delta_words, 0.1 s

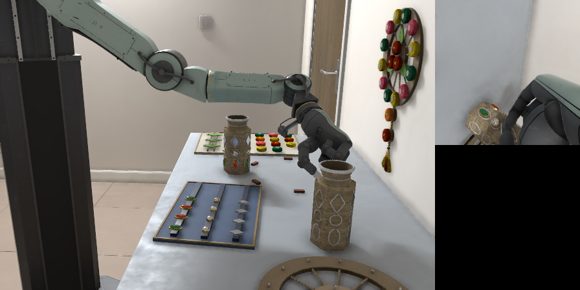R 225 320 838, -38 42 -82, 90 36 -24, 3, tips 22 40 129, 24 70 131, 8 54 76, -14 52 67. Camera 431, 0 29 96, 100 -1 0

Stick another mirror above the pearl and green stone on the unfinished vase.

R right 10 up 2 near 12 tipnear 5 ccw 6 tipleft 5 close 3t501507497i501494497m500500500r500500500
